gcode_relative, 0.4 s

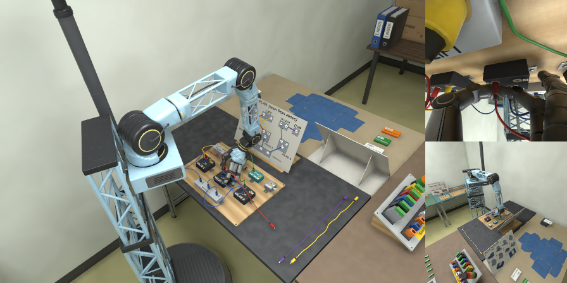R 426 257 59, -68 -1 -74, 0 -100 0, 6, tips 0 -17 157, 30 94 176, 0 13 159, -30 96 176. Camera 99 -960 1393, 17 74 -66, 94 -32 -11

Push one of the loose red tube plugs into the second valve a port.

G91 G1 X-0.2 Y0.4 Z2.8 A0.2 B-0.1 C-0.4 S10.4
M100 (thumb) 0.0 -15.9 7.0
M100 (index) 0.0 24.0 -13.3
M100 (middle) 0.0 23.5 12.5
M100 (ring) 0.0 23.0 -13.0
